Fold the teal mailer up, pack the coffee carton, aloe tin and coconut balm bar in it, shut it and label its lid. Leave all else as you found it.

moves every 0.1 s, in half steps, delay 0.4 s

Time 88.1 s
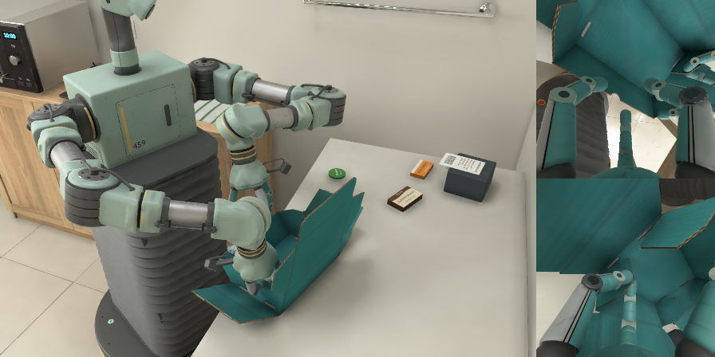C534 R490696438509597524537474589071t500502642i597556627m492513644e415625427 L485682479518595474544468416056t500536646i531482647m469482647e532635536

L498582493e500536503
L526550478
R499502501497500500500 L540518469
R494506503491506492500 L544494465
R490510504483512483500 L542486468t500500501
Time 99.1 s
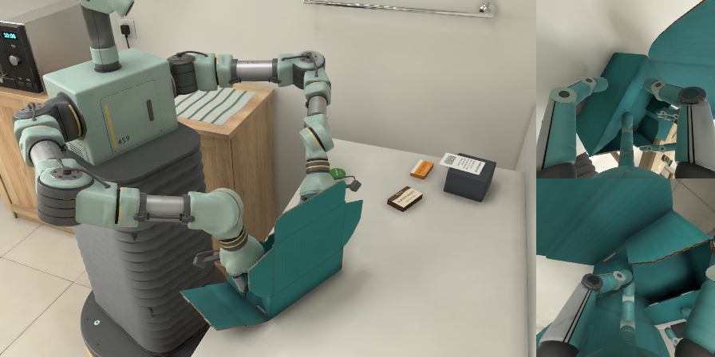C534 R487697439526596509543480588068t500502642i595554630m490511645e403624427 L526692474504575433539438432061t500536647i531482647m461481648e523628581

L486534503546502478500m507499499
L485534505545502479500m506499499
L487524505534502485500m505500499
hold
hold
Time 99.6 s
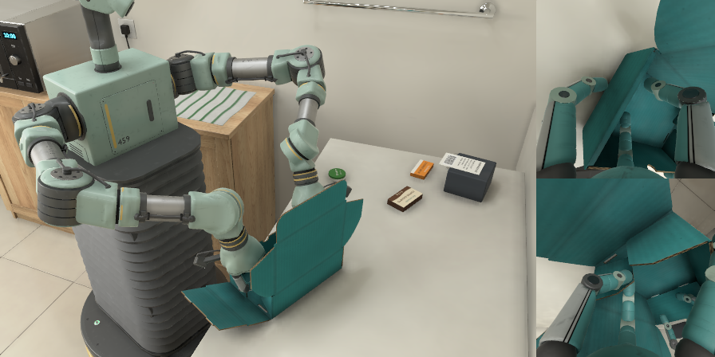C534 R487697439526596509543480588067t500502642i594554631m490511645e403624427 L524698474520588456526452416060t500536647i531482647m464479648e520618564

Lm501499500
Lm501499500
hold
L500500500t500496500i496502500m503502501
L501502490500508497500t500488500i489506500m509506501
